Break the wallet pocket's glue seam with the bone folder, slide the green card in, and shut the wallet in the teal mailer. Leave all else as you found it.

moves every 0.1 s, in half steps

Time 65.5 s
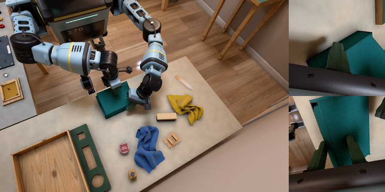C562 R477690354501600498548498412040e400627362 L493704332449581473414449509000e524652425

L466522491501500501500
L480516503e500500497
L490512507
L497506506
hold
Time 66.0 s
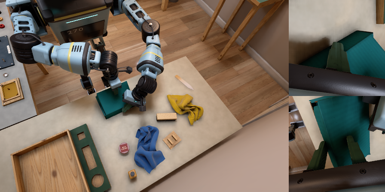C562 R477690355501600498548498412040e400627362 L489708332449581473414449509000e523653424

hold
R499506496496500499500
R496510493492500497500e489488500
R492520491485500493500
R490526493478500488500
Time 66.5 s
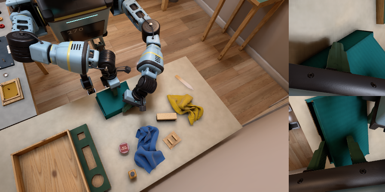C562 R476692354505599490548489413040e398625362 L489708332449581473414449509000e523653424

R490532498475500486500
R493532501472500485500
R494532506472500485500
R494530508476500487514
R494524511489500491500e500492503
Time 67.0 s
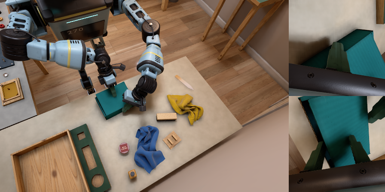C562 R474700355518593467545463419054e394622361 L489708332449581473414449509000e523653424

R496518510501500499500
R496512510514500509500
R494508508525500514500
R496504507529500516500
R496506507531500517500
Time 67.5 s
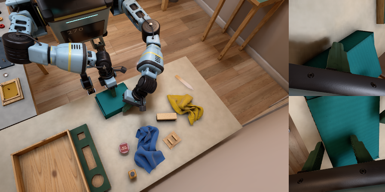C562 R473702357509598484547482414054e394625360 L489708332449581473414449509000e523653424

R496508507531500517500
R497510506529500516500
R499512504524500513500
R500514503517500509500
R499512501
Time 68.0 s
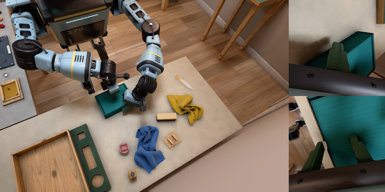C562 R473704358497600505548506413054e399633360 L489708332449581473414449509000e523653424

R499508501503500503500
hold
R500510500
hold
hold
R499502501e503494503 L504498496
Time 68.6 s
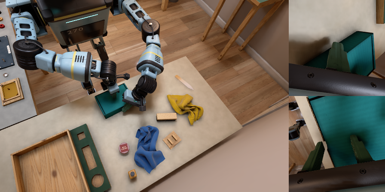C562 R473704358497600505548506413054e399634360 L489708332449581473414449509000e523653424

R499494501 L507494493
R497478500 L514482495
R492462497500500500540 L523472500
R479448495500500500540 L537460509
R469442494500500500540 L548450520
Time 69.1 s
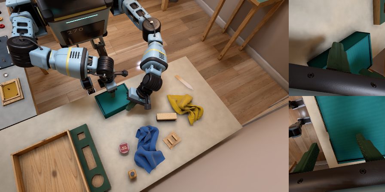C562 R470695358496600506548507413084e397629360 L496701333449581473414449509000e524651424

R455440491500500500533e449460494 L555442530
R444440488e439462492 L557438542500502500540
R437440486e435464493 L554440553500502500540
R437440486e435468496 L550442560500500500540
R442444486e442472498 L547442566500500500540e557464564
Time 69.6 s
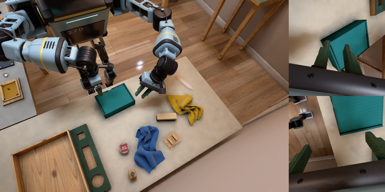C562 R454679354497600506548507413109e381619358 L510684346449581473414449510035e537643436

R451454489e452480499 L541446568501500501540e547466566
R465468492e467486501 L536452563501500501540
R479482495 L532460553500500500540
R489492497 L522472537500502500539
L515482524
